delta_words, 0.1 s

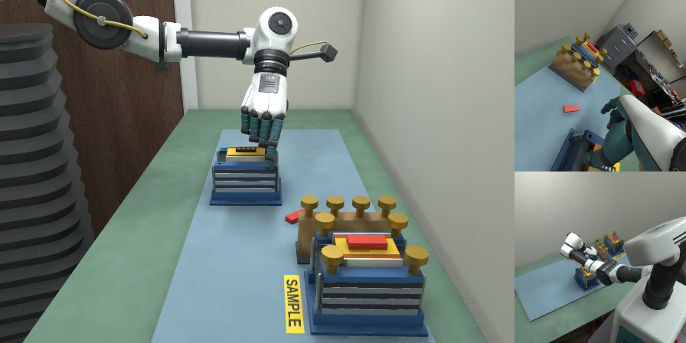R 21 278 702, -7 100 3, -11 2 -99, 54, tips 15 0 124, 15 94 125, 7 44 74, -10 40 66, -21 39 60. Base. Camera 398, -1 41 91, 100 1 0

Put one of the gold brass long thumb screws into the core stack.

R right 15 up 11 near 51 ccw 10 tipright 1 close 17t500513500i500486500m500500500r500500500l500500500 B500500500
